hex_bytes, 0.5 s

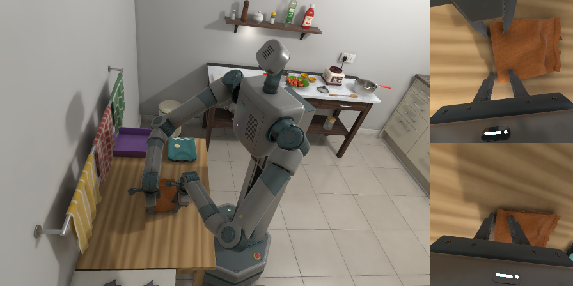R -162 1210 868, -3 99 17, -19 -17 97, 42. L -43 1210 891, -23 96 13, -19 -18 97, 42. Base. Camera 1238, 9 65 76, 99 -13 0

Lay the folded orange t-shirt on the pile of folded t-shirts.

8047FE866800800800AB47FE80984A800800800ABD800800800
